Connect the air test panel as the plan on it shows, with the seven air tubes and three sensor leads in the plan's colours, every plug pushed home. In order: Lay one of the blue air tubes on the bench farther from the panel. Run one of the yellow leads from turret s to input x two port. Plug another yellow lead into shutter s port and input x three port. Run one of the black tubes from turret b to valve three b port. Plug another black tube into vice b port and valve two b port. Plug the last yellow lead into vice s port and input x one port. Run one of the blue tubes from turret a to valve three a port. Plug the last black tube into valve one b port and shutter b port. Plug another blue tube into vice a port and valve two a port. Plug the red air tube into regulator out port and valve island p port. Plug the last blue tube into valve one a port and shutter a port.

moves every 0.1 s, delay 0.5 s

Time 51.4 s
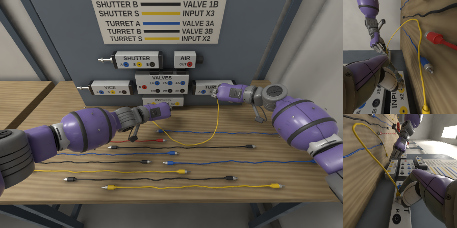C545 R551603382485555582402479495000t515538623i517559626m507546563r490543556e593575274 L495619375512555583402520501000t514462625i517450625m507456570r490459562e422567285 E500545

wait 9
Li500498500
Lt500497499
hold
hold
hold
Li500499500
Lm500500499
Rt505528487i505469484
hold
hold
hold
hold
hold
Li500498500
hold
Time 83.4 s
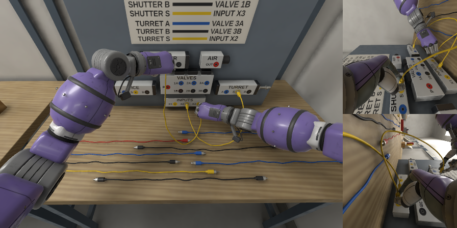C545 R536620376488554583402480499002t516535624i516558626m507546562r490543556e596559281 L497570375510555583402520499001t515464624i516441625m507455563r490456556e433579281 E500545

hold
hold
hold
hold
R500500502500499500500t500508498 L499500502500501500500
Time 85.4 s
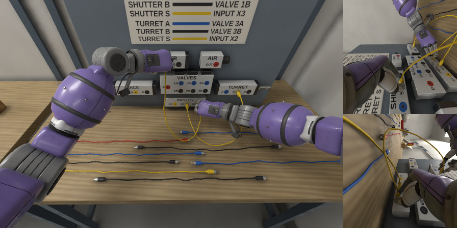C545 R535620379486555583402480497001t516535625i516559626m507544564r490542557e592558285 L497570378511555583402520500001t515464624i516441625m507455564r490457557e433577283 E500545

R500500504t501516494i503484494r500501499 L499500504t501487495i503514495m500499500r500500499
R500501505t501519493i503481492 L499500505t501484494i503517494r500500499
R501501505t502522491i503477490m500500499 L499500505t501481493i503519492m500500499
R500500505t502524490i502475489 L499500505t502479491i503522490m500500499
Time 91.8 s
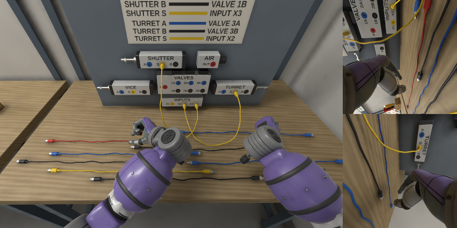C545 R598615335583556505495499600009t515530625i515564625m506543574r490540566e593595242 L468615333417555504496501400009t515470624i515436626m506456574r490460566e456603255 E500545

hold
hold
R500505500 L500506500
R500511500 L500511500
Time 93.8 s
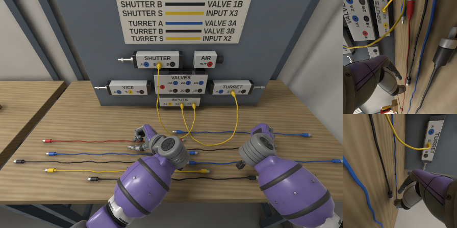C545 R598624335583556505494499600009t515530625i515564625m506543574r490540566e591597241 L468624333417556504495501400009t515470624i515436626m506456574r490460566e456604253 E500545

L500502500
hold
L500502500500500500500t501501500i500499500
Rt501504500i500498500 Lt501497500i501504500
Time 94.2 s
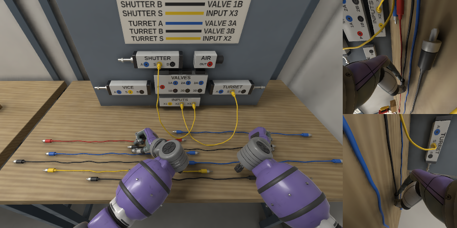C545 R598629335583556506494499600009t515530625i515564625m506543574r490540566e590598240 L468629334417556504496501400009t515470624i515436626m506456574r490460566e456604252 E500545

Rt501506500i500496500 Lt501495500i501506500
Rt501506500i500495500
R501501500t501506500i501494500 Lt501495500i501508499
Rt501506500i501493500 Lt500495500i501509499
Ri501493500 Li501509499
Rt501506498i501493498 Lt501497499i501507498
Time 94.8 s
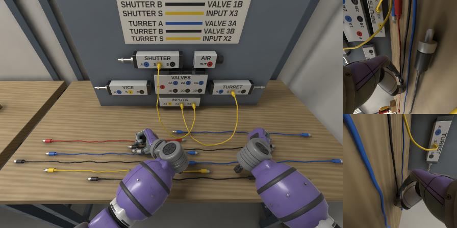C545 R598630335583556506494499600008t514531625i515564625m506543574r490540566e590598240 L468630334417556504495501400008t514469624i515437626m506456574r490460566e457604252 E500545

Rt502512495i502488495m500500497r500500498 Lt501491496i502512495m500500497r500499498
Rt502516493i503483492r500500497 Lt502486495i503518493r500500497
Rt502515494i503483493m500500497r500500497 Lt502485495i503518493m500500497r500500497
Rt502515495m500500497r500500497 Lm500500497r500500497
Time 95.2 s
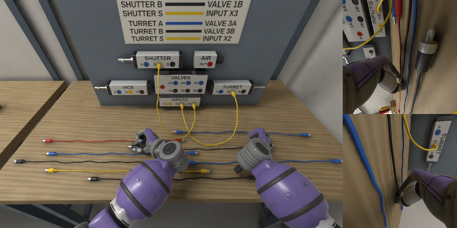C545 R598630335583556506493498600001t514536625i515561627m506543574r490540566e590598240 L468630334417556505495502400002t514465625i515440627m506456574r490460566e457604252 E500545

Ri503483494m500500497r500500497 Lm500500497r500500497
Rm500500497r500500497 Lm500500497r500500497
Lm500500497r500499497
Rm500500497r500501497
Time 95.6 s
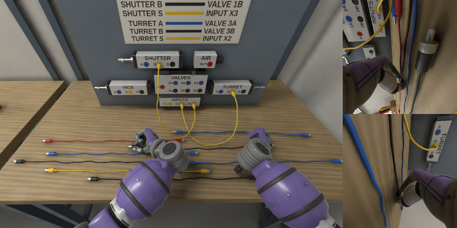C545 R598630335583556506493498600000t515538624i515560626m506544572r490540564e590598240 L468630334417556505495502400000t515464624i516441626m506456572r490460564e457604252 E500545

R500500500 L500501499m500500497r500499497
R499494499499499500500 L500494499499502500500
R499485499500497500500m500500497r500501498 L501486499500503499500m500500497r500499498
R499476499501495500500t501511496i502488496 L502476499501505499500t502488496i503515495m500500497
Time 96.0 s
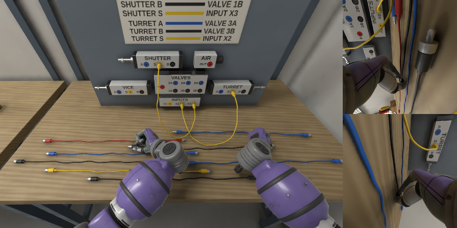C545 R598630335583556506493498600000t515538624i516560626m506544568r490540560e590598240 L468630334417556505495502400000t515463624i515441626m507456568r490459560e457604252 E500545

R498471497501494500500t501507498i501491498m500501498r500501499 L503472497501506499500t501493498i502511497m500499498r500499499
R498469489502491500500e524486486 L503469489500509499500t501494498i502509497r500499500e484501495
R499471480503488499500m500500501r500501501 L502470479501512499500i501509497m500500501r500500501
R500475473505485498500t501509498 L504474473501514499500t501492498i501509497
R500479472507484497500t501511497i502489496 L508478473501516499500t501490497i501510497
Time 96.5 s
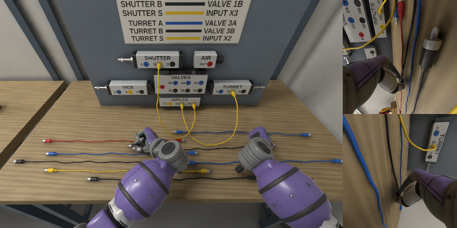C545 R597627335582556508492499600000t514537624i516560626m507544565r490541557e591597239 L468627334418556507493501400000t515464624i516441626m507456565r490458557e456605251 E500545

R500478484509484497500t501512496i502488496m500501499 L514477485502516499500t501488496i501511496r500500499
R499476499510483497500t502514495i503486495r500500499 L520475500502516499500t502487496i502513496m500500499
R499475511510483498500t502515495i502485495 L525474512501516499500t502489496i502512496r500499499
R499475515509483498500t502513495i502486495 L529472516501516498500t501493498i501508498
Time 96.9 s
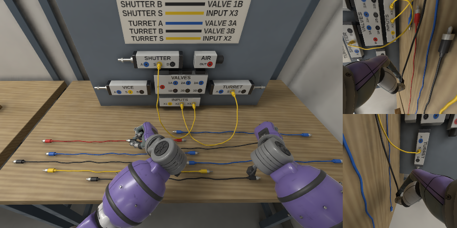C545 R597615331581555520478496598001t514536625i515560626m507545563r490542556e601592233 L469615330420558518480503402002t515465624i516442626m507455563r490457556e449605249 E500545

R498475515510483499500t501512496i501488496 L532472516502516498500t501492498i501509497r500500501e508492524
R498476514510483500500t502513495i502486495 L534475516502516498500t501493498i501508497m500500501
R497479513509483501500t502512496i502488496 L537477514502517498500t501491498i501509497e505488528
R496480512508482501500t502510497i502490497 L540478513502517498500t501492498i501507498e503485531
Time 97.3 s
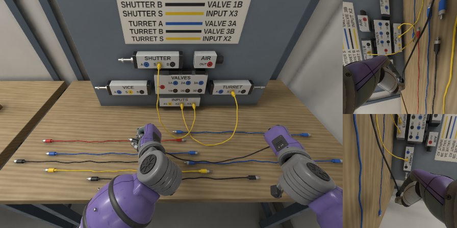C545 R596605326575548546456486588000t514537625i516559626m507545563r490543557e613580221 L475605324428558538458506410001t515465624i516442626m507455564r490457556e444606245 E500545

R495483510507481501500t501508498i501492498 L543481511501518498500t501490497i501509497e506486527
R494486509505482502500t501510497i501490497 L544485510501518498500t502489496i502511496m500500499r500500499e511489519
R493490511503481502500t501509497i501491497m500500501r500500501 L544489512502519498500t502488496i502513496
R493494515501481502500i501492497 L542494515502519497500t502487495i502514495
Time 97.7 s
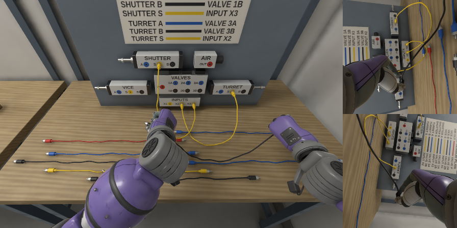C545 R595594332561539569435475572001t514537624i516559626m507545563r490543556e619571218 L489594331440559554438509422002t515465624i516442626m507455563r490457557e447603254 E500545

R492503519499481501500t501508498 L537502519502519497500t502485495i503515495
R491510524497481501500t502509497i502491497 L532510524502519498500t502484495i503516494
R491518529495481500500t502511497i502489497 L526519528501518498500
R492523532492482498500t502513496i502488496m500500499r500500499 L520525532501517497500
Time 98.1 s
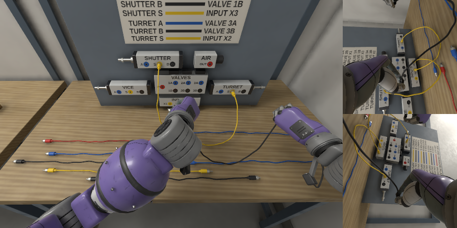C545 R592586337540532586420468550001t514536625i516559626m507545563r490543556e620568216 L507585337457558569421512440001t515465624i516442626m507455564r490457557e450597265 E500545

R493524533490484496500t502514496i502486496e493499549 L515527534501517498500
R494523534490485495500t502515495i502485495e487501551 L512526535502516498500
R495520535490488495500t502516494i502483494 L507522536501513498500
R498514536491490495500 L502518536501510498500
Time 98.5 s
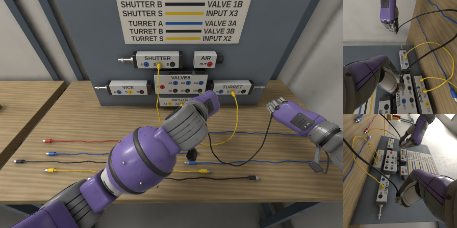C545 R587587346515534593410466526001t514536624i516559626m507545564r490543557e620568224 L524585345479557579408515464001t515464624i517442626m507455563r490457556e452593271 E500545

R500508532494494495500 L498512532501507498500
R500504528496496496500 L497507528500504499500
R500502521497498498500 L498503522500502500500
R500500516t502514495i503485494 L499501516
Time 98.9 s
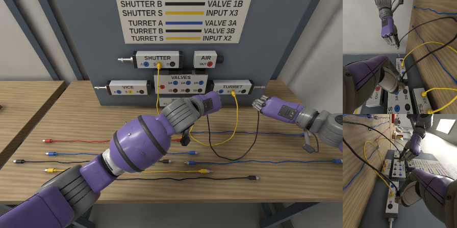C545 R583597359494545589404473507001t515537625i516559626m507545563r490543556e617568244 L533595359499556583402518487001t515464624i516442626m507455563r490457556e449587277 E500545

R500500509t502513496i502487495 L499501509t502487496i501514495
R500500503t501508498i501491497 Lt502492497i501509497
Ri501492498 L500500500t502493498i501507498
Rm500499501r500500501 Lm500500501r500500501
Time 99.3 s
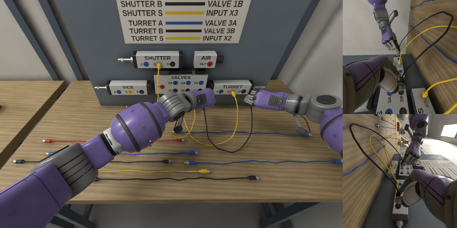C545 R583602373488553584402479499000t515537624i516559626m507545563r490543556e608567263 L534601372509555583402520498001t515464624i516442626m507455563r490457556e449578286 E500545

Lt501492498
hold
R501500503500499499500 L500500503500501500500
R502500505 L500500506500502500500
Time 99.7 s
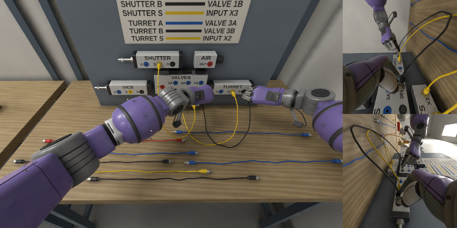C545 R582602377487555583402480498001t514536624i516559626m507545563r490543556e604567269 L534601377510555583402520499001t515465624i516442626m507455563r490457556e450574288 E500545

R501501506500499500500 L499499508
R501501505 L499500506
R500500504 L500499504
R500499504 L500500503t500491497i501509497m500500501
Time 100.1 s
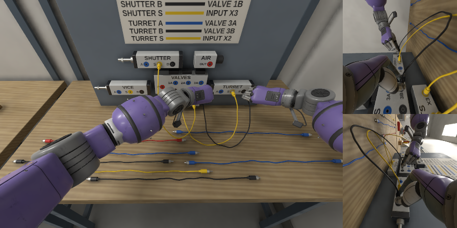C545 R582602377488555583402480499001t514536625i516559626m507544564r490543557e605567269 L534601377510555583402520499001t516465624i516442626m507455564r490457557e450574289 E500545

R500500503 L500500503t500490497i501510497
R500500503 L499500504t501488496i502511496m500500499
Rt501510497i501490497 Lt501487496i502513496r500500499
Rt502512496i502489496 Lt501486495i503514495
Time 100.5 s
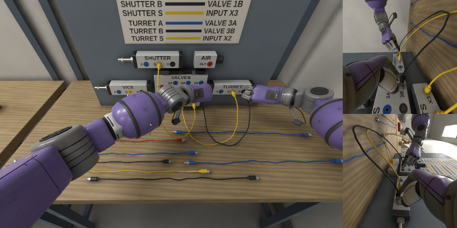C545 R583603379486555583402480497001t514536625i516559626m507544564r490543557e602566272 L534601379512555583402520501001t516465624i516442626m507455564r490457557e450570291 E500545

Rt501513496i502487496m500501499r500500499 Lt501484494i503516494
Rt501515495i502486495
Rt501516494i502485494 L499501502t500485495
Ri503484494 Li501516494
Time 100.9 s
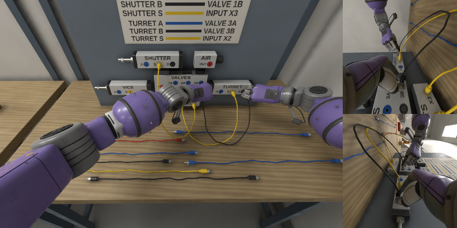C545 R583602381487555583402480497001t515536625i516559626m507544564r490543557e601566274 L534601380512555583402520501001t516465624i516442626m507455564r490457557e451569292 E500545

Rt502521492i503480492 Lt501481493i502520492
R500500503t504530487i506471486 L499500504t503471487i505529486
R501500504t504531486i506470485 L498499506t504470486i506530485
R501500506 L498499507
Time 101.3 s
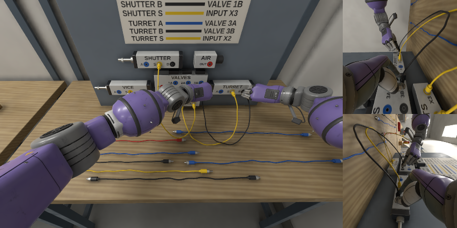C545 R583602381487555583402480497001t515536625i516559626m507545563r490543556e601565274 L534600381512555583402520501000t516464624i517442626m507455563r490457556e451569292 E500545

R501501506i506469485 L498500507
R501501507 L498501508
R501501508 L497501509
R501501508 L497501510
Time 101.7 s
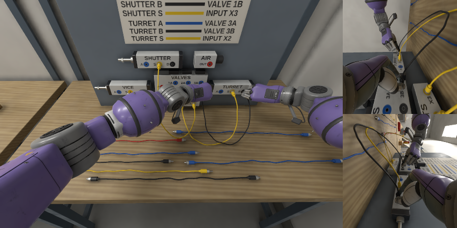C545 R583602381487555583402480497000t515537624i516559626m507545563r490543556e601565274 L534601381512555583402520501000t516464624i516442626m507455563r490457556e451569292 E500545

R501501509 L496502510t500472487i506531484
R501501510 L496502511
R501501511 L496502513t501472487
R501501511 L496502514
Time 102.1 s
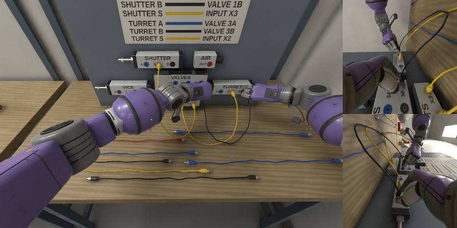C545 R583602382486555583402480497000t515538624i516559626m507545563r490543556e599565276 L534600382512555583402520501000t517463624i516442626m507455563r490457556e451567293 E500545

R501501510 L497502512
hold
hold
hold
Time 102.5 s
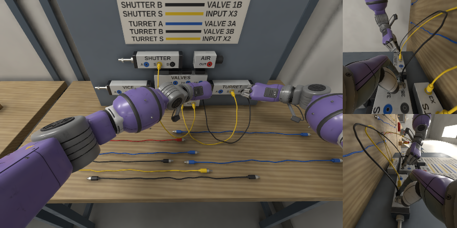C545 R583602384486555582402480496000t516538624i516559626m507545563r490543556e597564279 L534600383512555583402520501000t518463624i516442626m507455563r490457556e452566294 E500545

hold
R501501510e496491507
Re498488507
R501501509501501500500e499488507
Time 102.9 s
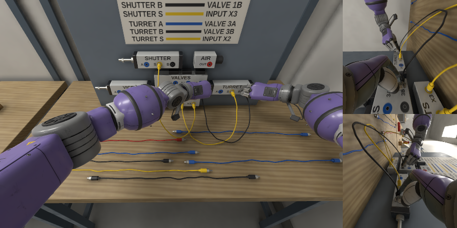C544 R583602385486555582402480496000t516538624i516559626m507545563r490543556e596563281 L534600384512555583402520501000t520463624i516442626m507455563r490457556e453564296 E500545

R501501509e499490507
Re498489507
hold
Re497490507
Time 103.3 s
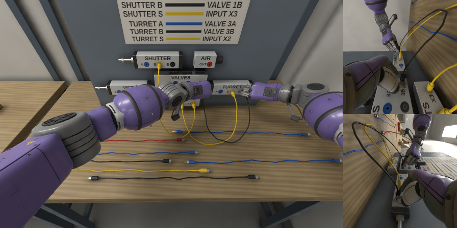C545 R583602384486555582402480496000t517538624i516559626m507545563r490543556e596563281 L534600384512555583402520501000t520463624i516443626m507455563r490457556e453564296 E500545

hold
Re495490508
Re494490509
Re494490509
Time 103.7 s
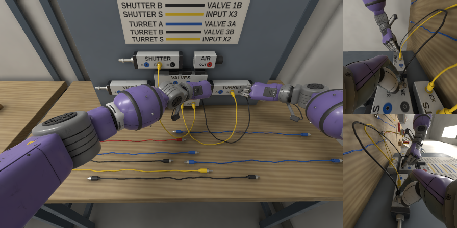C545 R583603385486555582402480496000t517538624i516559626m507545563r490543556e598559282 L534600384512555583402520501000t520463624i516443626m507455563r490457556e453564296 E500545

hold
Re493493508
Re492491509
hold
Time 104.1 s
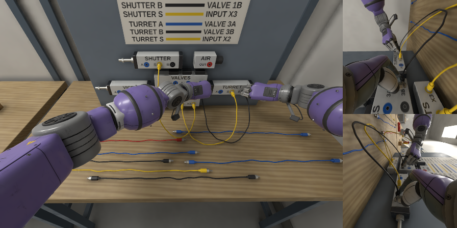C545 R583603385486555582402480496000t517538624i516559626m507545563r490543556e598555283 L534600384512555583402520501000t520463624i516443626m507455563r490457556e453564296 E500545

Re491495509
Rt501522491i503477490 L497502509t499479492i504523490
R500501505t501506498i501493498 L498502505t500494498i501507498
R500502501t499499500i499501500 L497502502t500501500i500499500
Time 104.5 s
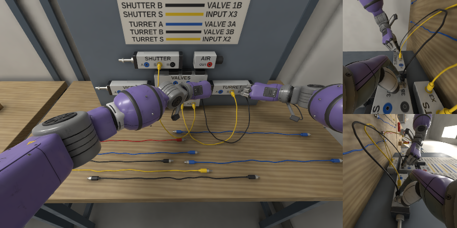C545 R583603385485555582402480496000t517538624i516559626m507545563r490543556e598551284 L534600384512555583402520501000t520463624i516443626m507455563r490457556e453564296 E500545

Rt498499500 L497502502t500501500i500499500
R500501500t499498500i499501500 L498501500t500502500i500499500
R500497493500501500500t500498500i499501500 L499497492t500503500i500500499
R502492486500502500500t499494500i498504499m500499502r500499502 L498492484500498500500t499505500i500497499m500500502r500501502
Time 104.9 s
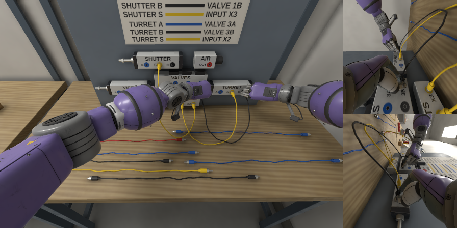C545 R583603385486555583402480496000t518538624i519559626m507545563r490543556e597548286 L534601384512555583402520501000t520463624i516442626m507455563r490457556e453564295 E500545

R502488480500503500500m500499506r500499505 L497488476500497500500t497504501i499497499m500500504r500501505
R501487475499505499500t499496500i499502499r500499505 L496487470500495500500t496503500m500501504r500503506
R499489472499508499500t499498500i499499500r500499506 L496489463499492501500i499499500m499501507r500502506
R497491471499511499500m499500502r500499505 L495491458499489501500t498501500r500501505
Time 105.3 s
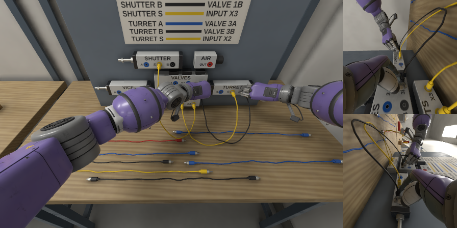C545 R583603384486554583402480497003t517536624i517562626m507545563r490543556e599546283 L533601383512555583402520501003t520465624i516438626m507455563r490457556e451566293 E500545

R495492470499513500500m499500502r500499504 L495492452499486501500i500501500m499499504
R494493470498514500500t499500500m500500502 L495493450499485502500t499500500m500500502
R495496475498512499500m500500502 L495494459499487502500m500500502r500500501
R495497482499509499500m500500502 L495496470499490501500m500500502
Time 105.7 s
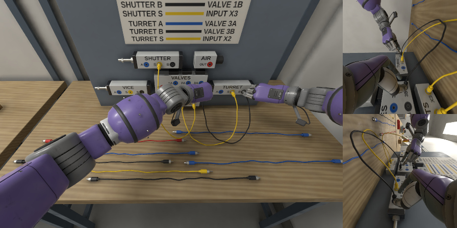C545 R584599376491555583402481502009t516530625i516566625m507544568r490542560e611539274 L532597374508555583402520497009t518470624i515435625m507456566r490459560e447576287 E500545

R495499486499507499500m500500502 L496499475499492501500
R496499486499507499500m500500502 L496499476499492501500
R497498485499508499500m500500502 L491500478499492501500m500500501e503509489
R497498483499509499500 L484502480499490501500e498509488
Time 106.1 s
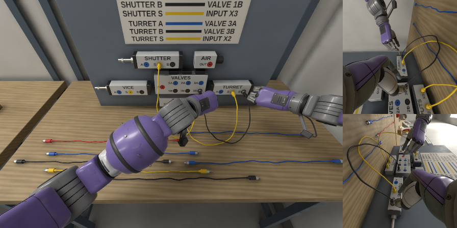C545 R583595364507556582404482521009t516530624i515564626m506544570r490540565e621536258 L529593354492557582404518479010t516471624i515435625m506456572r490460565e448590275 E500545

R496498483500510499500m500500501 L478504482499489502500
R496499482500511499500 L474505484499488502500
R494502477499514499500 L464509487499487502500
R492505472499516499500 L453512490499485502500
